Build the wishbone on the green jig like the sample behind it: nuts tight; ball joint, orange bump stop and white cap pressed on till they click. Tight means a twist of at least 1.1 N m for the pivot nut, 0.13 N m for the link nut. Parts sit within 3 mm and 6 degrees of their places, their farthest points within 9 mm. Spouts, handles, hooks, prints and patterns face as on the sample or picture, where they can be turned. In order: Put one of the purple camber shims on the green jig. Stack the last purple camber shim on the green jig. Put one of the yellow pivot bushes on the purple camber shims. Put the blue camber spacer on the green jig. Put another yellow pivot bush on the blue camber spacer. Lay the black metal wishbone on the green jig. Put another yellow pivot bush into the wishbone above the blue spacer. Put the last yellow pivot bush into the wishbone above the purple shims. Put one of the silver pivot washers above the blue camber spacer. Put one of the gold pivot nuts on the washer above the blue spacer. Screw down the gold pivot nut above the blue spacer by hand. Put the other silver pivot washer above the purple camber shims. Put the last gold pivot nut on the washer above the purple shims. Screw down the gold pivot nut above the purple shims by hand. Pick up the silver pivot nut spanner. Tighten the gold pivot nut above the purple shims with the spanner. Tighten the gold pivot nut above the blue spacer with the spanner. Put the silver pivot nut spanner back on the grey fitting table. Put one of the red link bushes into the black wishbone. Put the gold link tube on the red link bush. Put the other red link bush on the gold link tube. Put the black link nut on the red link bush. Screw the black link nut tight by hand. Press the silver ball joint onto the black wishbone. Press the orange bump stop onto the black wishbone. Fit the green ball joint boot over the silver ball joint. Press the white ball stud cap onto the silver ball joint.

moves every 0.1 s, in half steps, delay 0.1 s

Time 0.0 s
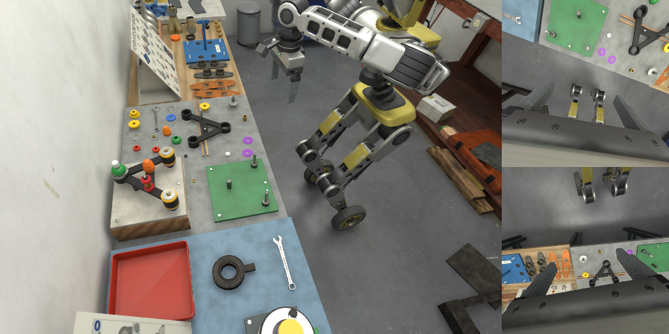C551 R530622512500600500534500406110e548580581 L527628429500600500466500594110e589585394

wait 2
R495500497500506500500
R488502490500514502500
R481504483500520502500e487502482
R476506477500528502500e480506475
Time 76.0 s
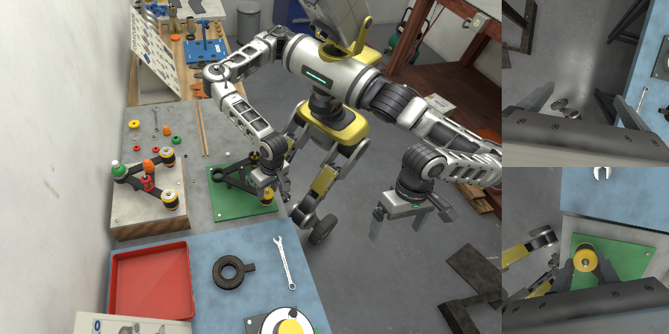C551 R518691379500600499409500459044e478628439 L593661331506597475403500478110e655632361

R498514502502612500500
R498514502500604500500
R500514502502566500500
R498514500502526498500
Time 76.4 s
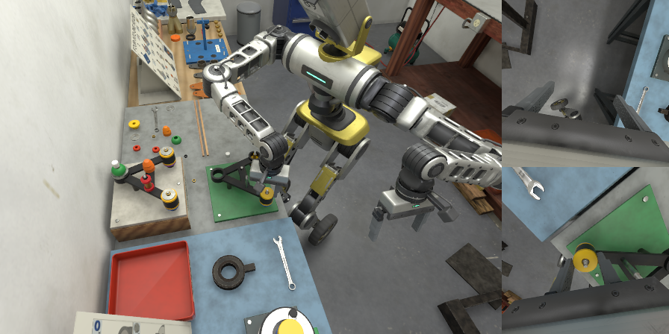C551 R518691379500600499406500533044e478629439 L593661331506597475403500478110e655632361

R500514502
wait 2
R500508502
R500504502
R500502502
hold
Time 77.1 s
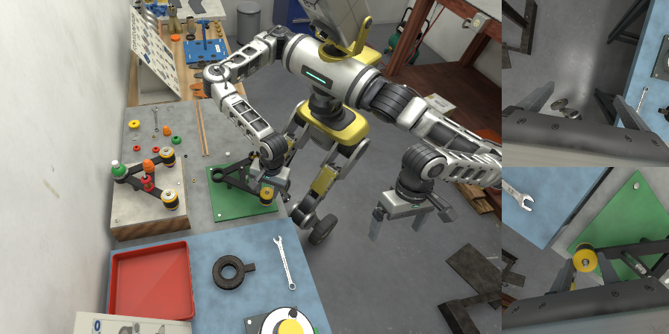C551 R518691379500600500407500538044e478629439 L593661330506597475403500478110e655632361

hold
R500502502500500500511
hold
hold
hold
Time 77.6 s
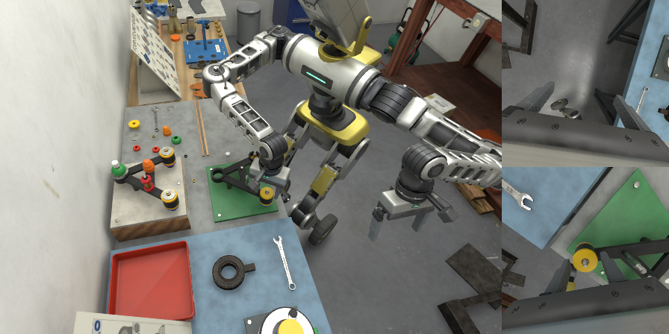C551 R518692380500600500407500538055e477629439 L592661330506597475403500478110e655632361

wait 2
R500482500
R496462503500498500505
R483436511502488500500
R469420523502478500500
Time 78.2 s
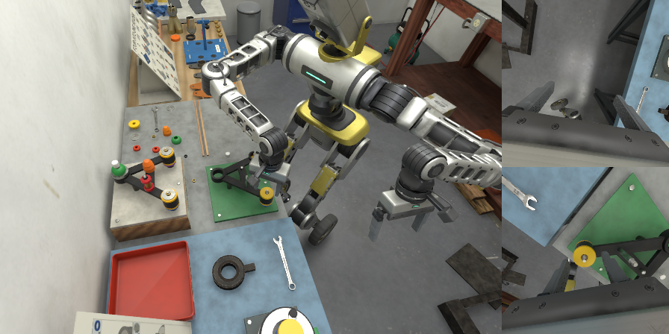C551 R517684381500600500406500534060e476625440 L593661330506597475403500478110e655632361

R447434538504472499500
R429462551504470499500
R417488557504470499500
R414506561504470499500
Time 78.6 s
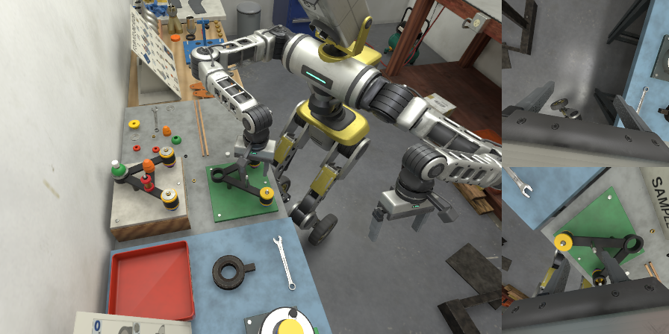C551 R502674391500600502401500513060e466620452 L592661330506597475403500478110e655632361

R414514563504470499500
R412514562504470499500
R412514562504470501500
R412514562504470501500
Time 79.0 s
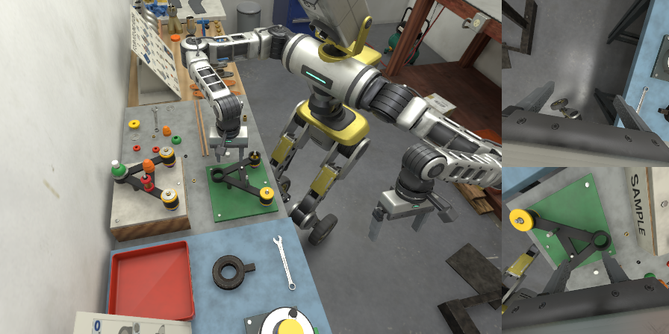C551 R483677405499600505400500490060e457622469 L592661330506597475403500478110e655632361

R414512561504470499500
R412512562504470499500e483498575
R412514562502470502500
R412514560502470502500
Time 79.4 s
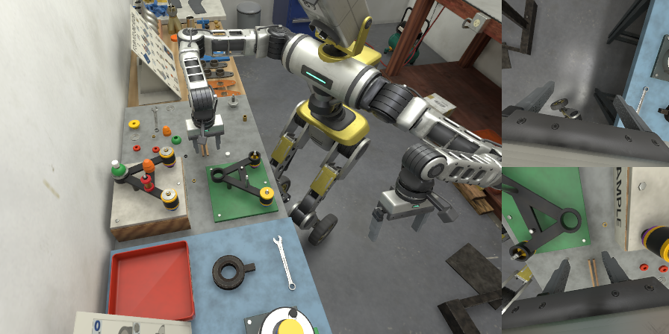C551 R464680418498600507405500468060e453623486 L593661330506597475403500478110e655632361

R414514561504470501500
R412512562505470503500
R412512562503470504500
R412514560502470502500
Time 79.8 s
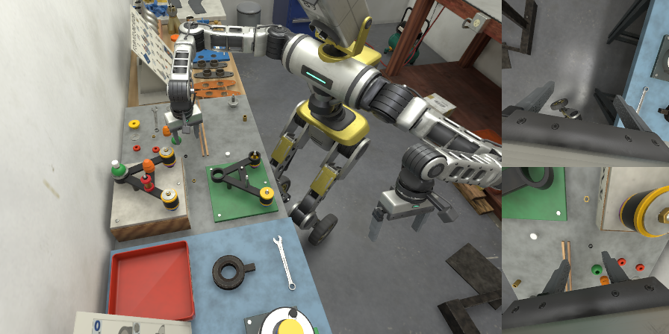C551 R444682432495600508415500448060e453624499 L593661330506597475403500478110e655632361

R412514560502470502500
R412512562503470504500
R412512562503468504500
R412512560503468504500
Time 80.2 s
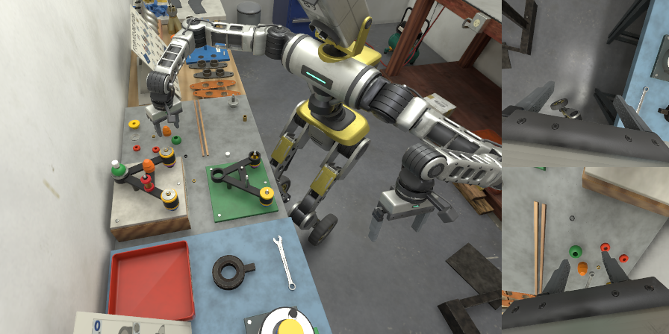C551 R425685445491599508429500429060e454625509 L593661330506597475403500478110e655632361

R412514560502470502500e503500522
R412514562502470502500e502500516
R412512560503470504500e501500510
R414512559503470504500
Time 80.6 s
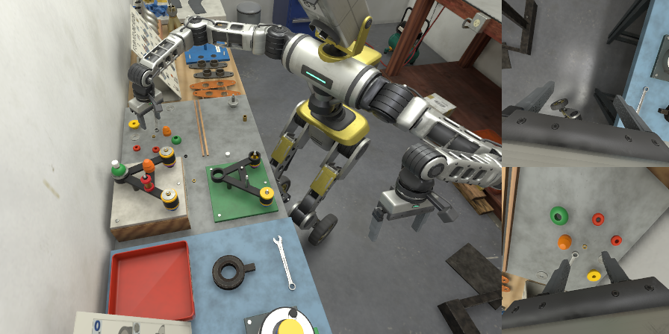C551 R406688459488599508447500415060e455626512 L593661330506597475403500478110e655632361

R415518557501470504500
R419524554501470504500
R436530544503476504500
R456534529503482504500
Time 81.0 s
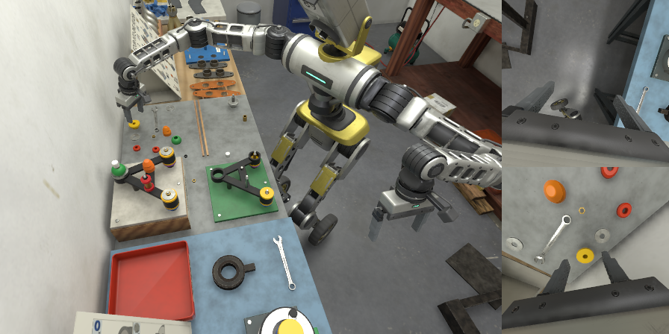C551 R389693471485599506465500406060e454628510 L592661330506597475403500478110e655632361

R477522511500488502500
R492506503
hold
hold
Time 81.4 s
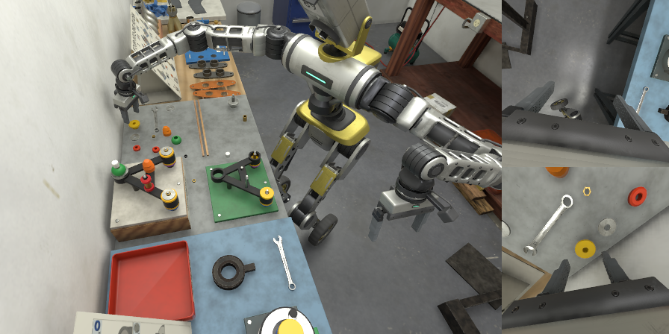C551 R386696473484599505470500405060e454630509 L593661330506597475403500478110e655632361

hold
hold
R500524500
R500546498
R502546498
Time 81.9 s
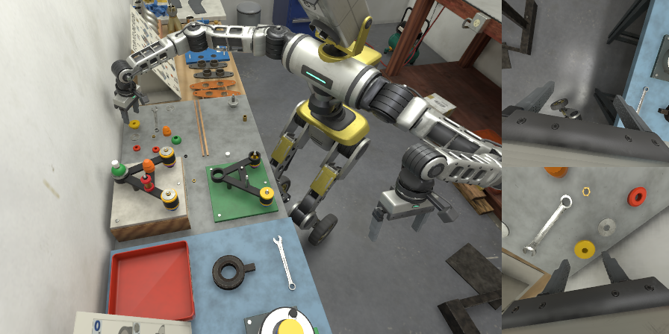C551 R386700472484599505470500405060e454632508 L593661330506597475403500478110e655632361

R502530500
R500514500
R500506500
hold
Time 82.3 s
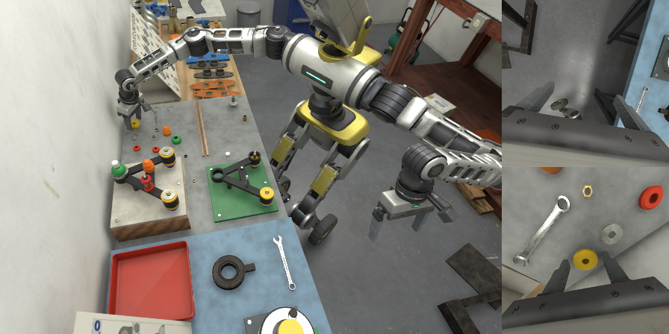C551 R386705472484599505470500405060e454634507 L592661330506597475403500478110e655632361

R500500500500500500460
R500498500500500500460
R500500500500500500460
R500500500500500500490
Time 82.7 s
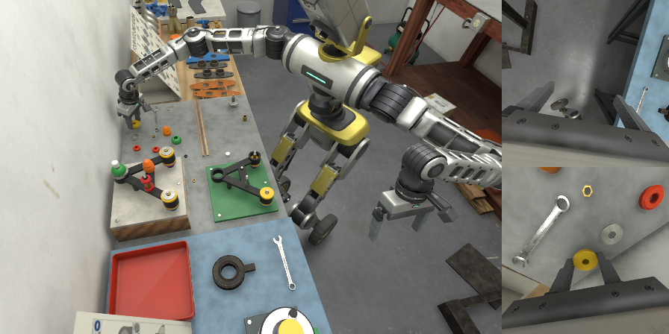C551 R386705472484598505470500405043e454634507 L593661330506597475403500478110e655632361

R500500500500500500490
R500498500500500500490
hold
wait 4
R500484500
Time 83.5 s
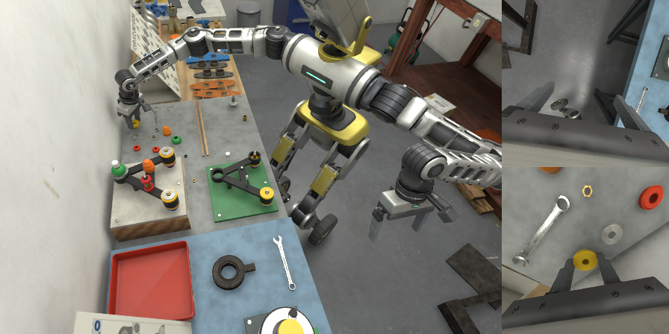C551 R386705472484599505470500405043e454634507 L592661330506597475403500478110e655632361

R506464497500502500500
R532450487500514500500
R563448475500528500500
R586456465500534500500
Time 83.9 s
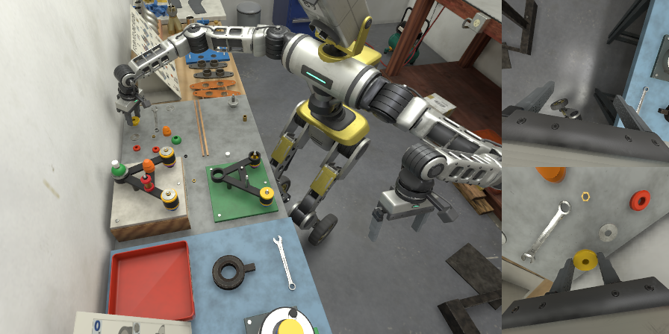C551 R391697470484598506463500407043e455629513 L592661330506597475403500478110e655632361

R595468462500536500500
R597476461500536498500
R599480459500536498500
R601482459500536498500e498488498
